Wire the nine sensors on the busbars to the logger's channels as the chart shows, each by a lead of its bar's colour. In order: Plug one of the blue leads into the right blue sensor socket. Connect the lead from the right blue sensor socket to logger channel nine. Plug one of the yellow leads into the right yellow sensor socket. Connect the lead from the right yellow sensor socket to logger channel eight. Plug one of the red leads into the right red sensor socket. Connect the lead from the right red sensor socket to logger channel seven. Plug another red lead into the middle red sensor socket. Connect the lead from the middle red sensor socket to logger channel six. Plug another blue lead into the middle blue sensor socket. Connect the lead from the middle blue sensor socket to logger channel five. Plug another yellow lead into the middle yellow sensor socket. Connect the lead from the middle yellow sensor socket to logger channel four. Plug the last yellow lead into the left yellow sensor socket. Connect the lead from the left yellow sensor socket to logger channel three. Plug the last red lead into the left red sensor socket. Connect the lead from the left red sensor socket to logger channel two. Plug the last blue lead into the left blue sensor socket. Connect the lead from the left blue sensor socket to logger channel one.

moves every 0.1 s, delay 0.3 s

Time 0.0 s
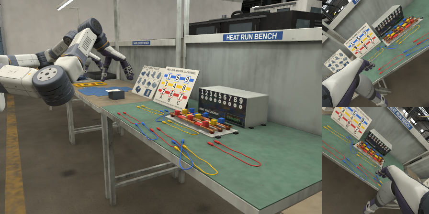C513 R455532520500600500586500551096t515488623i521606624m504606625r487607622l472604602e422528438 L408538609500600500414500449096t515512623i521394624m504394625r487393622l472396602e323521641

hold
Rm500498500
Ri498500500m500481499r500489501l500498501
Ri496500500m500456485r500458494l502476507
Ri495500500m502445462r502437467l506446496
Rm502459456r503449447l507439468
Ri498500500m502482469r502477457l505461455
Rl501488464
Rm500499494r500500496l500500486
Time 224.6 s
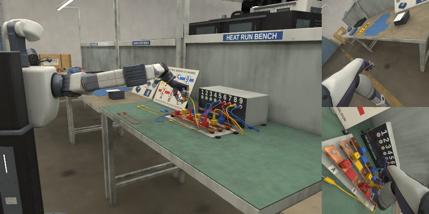C513 R539575594531580449584502554001t518536606i519557608m506545563r490543556l478542551e477530529 L303562676500600500504500400096t515512623i521394624m504394625r487393622l472396602e235546617

R526519500486500490500
R515522499491500494500
R506515499
Rt500503499i500496498
R500501500500499499500t500501499i500497498m500499501r500500501l501500501
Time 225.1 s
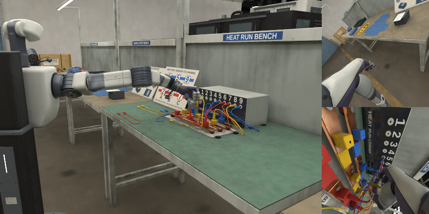C513 R556581593544550425586501551001t518536606i519557608m506545563r490543556l478542551e480535544 L303562676500600500504500400096t515512623i521394624m504394625r487393622l472396602e235546617

Rm500499503r500499502l501499502
Rt500502499r500499503
Rm500500503l501499502
hold
hold
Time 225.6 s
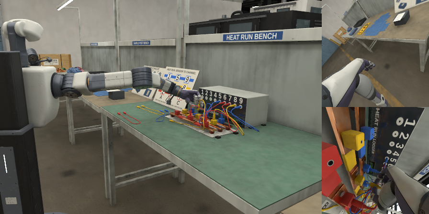C513 R557583593546547424586500551001t518534606i519557608m506544565r490542558l478541552e480536545 L303562676500600500504500400096t515512623i521394624m504394625r487393622l472396602e235546617

R500503498501500499500t500504498
R501506497502500497500i501496498m500500499r500500499l500500499
R501506498
R500505500t501504499m500500498r500501498l500501499
R499504501
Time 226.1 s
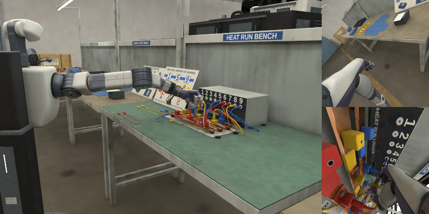C513 R557584593546547425586499551001t518535606i519557608m507544567r490542560l479540554e480535545 L303562676500600500504500400096t515512623i521394624m504394625r487393622l472396602e235546617

R499504500
R499503501
hold
R499501502
hold
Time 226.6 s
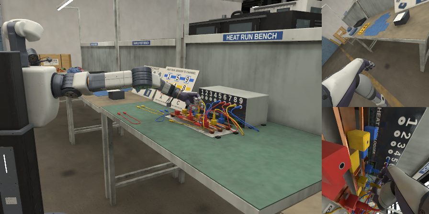C513 R557586592547547425586497551001t518535606i519557608m507544565r490542558l479541553e480536545 L303562676500600500504500400096t515512623i521394624m504394625r487393622l472396602e235546617

R500501501
hold
hold
R500503500t501507497i501494497
R500505500t501511495i501490495
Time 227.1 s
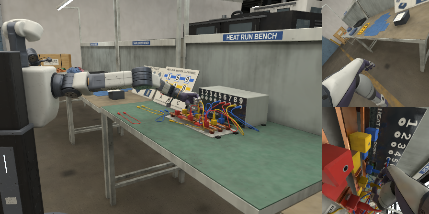C513 R557586593547547425586497551001t518535606i519557608m507544565r490542558l479541553e480536545 L303562676500600500504500400096t515512623i521394624m504394625r487393622l472396602e235546617

R500507500t502513493i502488493m500500499r500500499l500500499
R500508500t503515492i503486491
R500509501t504517490i504484489m500501498r500501498
R500508501500498500500t503519488i504482487
R500509500500496500500t504521486i505480485
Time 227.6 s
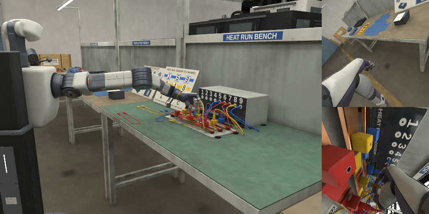C513 R557588593547547425586496551000t517536606i518557608m507544564r490542557l478541552e480536546 L303562676500600500504500400096t515512623i521394624m504394625r487393622l472396602e235546617

R500509500500495501500t504523485i505478483l500501499
R500509501499494501500t505523485
R501510501499493501500
R500510501499492501500
R501509501500493501500
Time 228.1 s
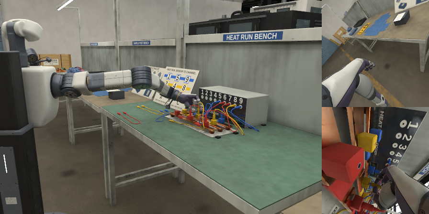C513 R556589593551547428583496555000t517537605i518557608m507545563r490543556l478542551e480535544 L303562676500600500504500400096t515512623i521394624m504394625r487393622l472396602e235546617

R500507501500494500500
R500508501500495500500
R500509501499496501500
R501510501499497501500
R501510501500498501500
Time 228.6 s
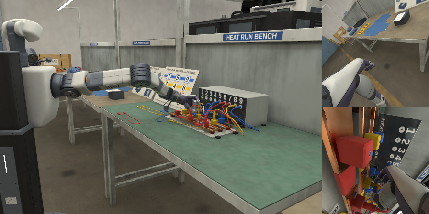C513 R557590593559547434576496564000t517537605i518557608m507545563r490543556l478542551e479532541 L303562676500600500504500400096t515512623i521394624m504394625r487393622l472396602e235546617

hold
hold
R502500501t504517490i504482487
R501498501t501506497i501493496
R501498501t500499500i500501500
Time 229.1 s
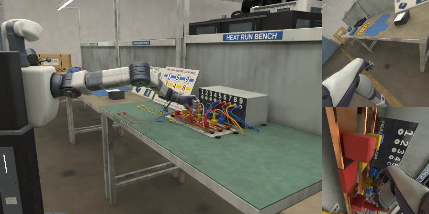C513 R557590593560547436574496567000t517537605i518558608m507545563r490543556l478542551e479531540 L302562676500600500504500400096t515512623i521394624m504394625r487393622l472396602e235546617

Rt499497500i499504500
Rt499495501i499506500
R499498501t498483500i498518499m500499505r500498503l501498503
R489490508503500503500t498479507i497525509m500498507r500499503l501497505
R478480515507499507500t499478516i498523517m500498507r500498507l500499503
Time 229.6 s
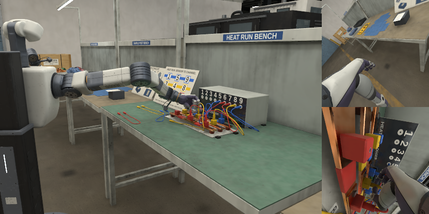C513 R557589593560547436574496567003t517534606i518560608m507545563r490543556l478542551e479531539 L303562676500600500504500400096t515512623i521394624m504394625r487393622l472396602e235546617

R470476511514499514500t498470517m500500506r500499504l500499505
R468477503521499520500t500483510m500500504
R472482497525499523500t500495503i500502502m500500503r500500502l501499504
R474488495525499524500t501503500
R475492494525499525500t500503500i500501500r500500502
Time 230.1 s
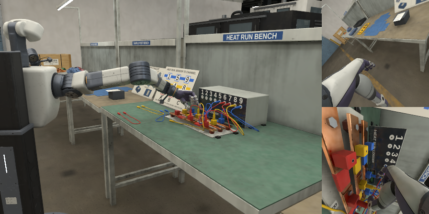C513 R548583598553563444574497567049t515502624i515589625m507543572r490541562l478540556e477527532 L303562676500600500504500400096t515512623i521394624m504394625r487393622l472396602e235546617

R474494494525499525500r500500502e486507463
R475497493525499524500e487515465
R474500493526499524500
R475506493526499524500r500499501
R475512494525499524500
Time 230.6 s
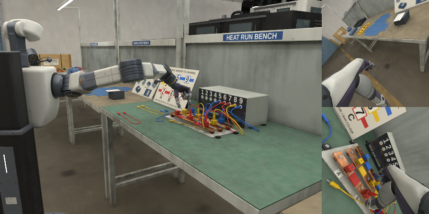C513 R533579597519596480573499568049t515503624i515590625m507543574r490541565l479539559e470527513 L303562676500600500504500400096t515512623i521394624m504394625r487393622l472396602e235546617

R480519495523499523500
R486525496521499521500
R493529498516499516500
R497527500510499509500
R499517500504500504500
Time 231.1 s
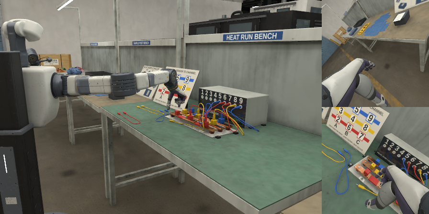C513 R519584595479595522572500569049t515503624i515590625m507543574r490540566l479539559e464543500 L303562676500600500504500400096t515512623i521394624m504394625r487393622l472396602e235546617

hold
R500501500
R500500500500500500500
hold
hold
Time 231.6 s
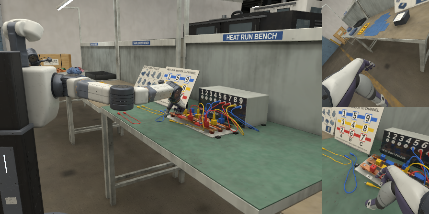C513 R518593595468588534572500570049t515503624i515590625m507543574r490540566l479539559e463550499 L303562676500600500504500400096t515512623i521394624m504394625r487393622l472396602e235546617

R496507503
R492515507
R492519507
R495519505
R498517502
R499514500
